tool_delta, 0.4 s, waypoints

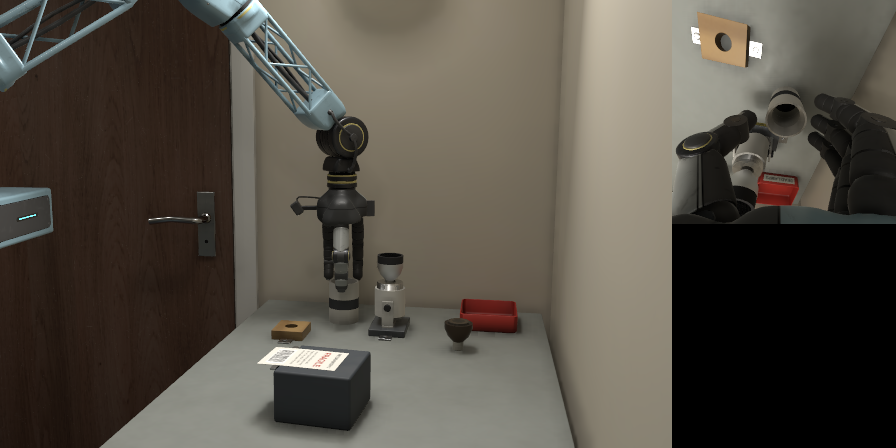R 13 335 1479, 0 100 0, 4 0 100, 74, tips 0 -50 176, 30 48 178, 0 48 178, -30 48 178. Camera 1272, 0 15 99, 100 0 0

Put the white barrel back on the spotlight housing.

R499500532500500500495t500504500i500496500m500496500r500496500
